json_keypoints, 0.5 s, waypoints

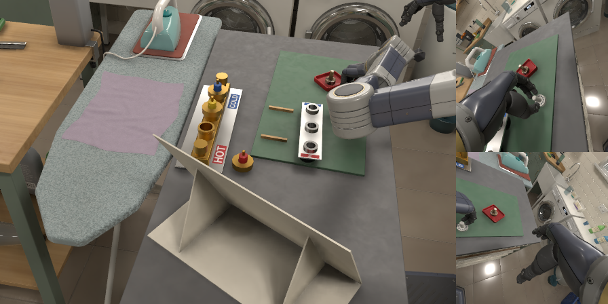R 467 -160 200, 0 0 -100, 100 0 0, 96, tips 15 -12 123, 21 106 124, 4 106 125, -13 107 122, -28 104 102. L 493 46 52, 0 0 -100, -93 37 0, 17, tips 15 -30 124, 24 -63 125, 6 -61 125, -10 -40 66, -21 -40 60. Base. Camera -121 1122 893, 54 -51 -67, -67 -74 3
{"right": {"points": [467.3, -159.7, 320.4, 409.0, -159.8, 200.5, 525.0, -159.8, 200.3], "thumb": [15.0, -12.0, 123.1], "index": [21.1, 105.6, 124.2], "middle": [4.0, 106.3, 125.3], "ring": [-12.5, 106.7, 121.6], "little": [-28.1, 104.4, 102.2]}, "left": {"points": [492.5, 46.0, 171.6, 475.9, 52.6, 51.5, 509.9, 39.2, 51.6], "thumb": [15.0, -30.3, 124.2], "index": [24.1, -62.8, 125.2], "middle": [6.0, -60.8, 125.3], "ring": [-9.6, -40.3, 65.7], "little": [-21.1, -39.5, 59.6]}, "base": [0.0, 0.0, 0.000]}

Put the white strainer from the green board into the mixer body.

{"right": {"points": [467.3, -159.6, 320.4, 409.0, -159.7, 200.5, 525.0, -159.7, 200.2]}, "left": {"points": [492.4, 46.0, 171.6, 481.7, 50.3, 51.6, 503.9, 41.5, 51.7], "thumb": [15.0, -36.8, 124.2], "index": [24.1, -56.2, 125.2], "middle": [6.0, -55.1, 125.3], "ring": [-9.7, -41.0, 64.8], "little": [-21.8, -39.3, 58.9]}, "base": [0.0, -0.1, 0.000]}
